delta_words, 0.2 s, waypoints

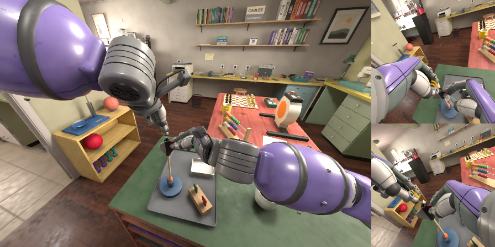R -39 276 312, -81 55 23, 28 0 96, 0, tips 14 42 124, 21 53 124, 1 53 125, -10 43 56. L -67 217 315, 22 97 10, 40 0 -91, 9, tips 16 -33 124, 25 -56 126, 6 -58 125, -11 -42 56. Base. Camera 1311, 0 53 85, 100 0 0

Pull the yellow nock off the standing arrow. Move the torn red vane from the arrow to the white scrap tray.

R up 7 tipaway 0 open 1t505528486i500488495m504487492r500500500 L left 11 up 7 near 2 tipaway 1 tipright 3 close 9t502480493i497511496m499508496r500499500 B500500500
